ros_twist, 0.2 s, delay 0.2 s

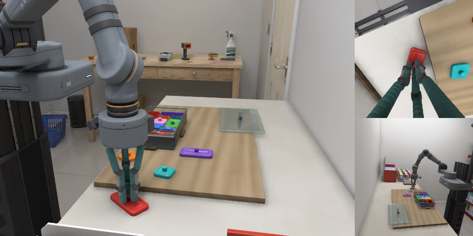R 427 -280 22, 0 0 -100, -40 92 0, 12. Base. Camera 644 -830 409, -17 93 -33, 98 18 0

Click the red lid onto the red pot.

twist: {linear: {x: -0.003, y: 0.014, z: 0.090}, angular: {x: -0.01, y: -0.01, z: -0.09}}
gripper: {position: 0.000}
cmd_vel: {linear: {x: 0.000, y: 0.000}, angular: {z: 0.00}}
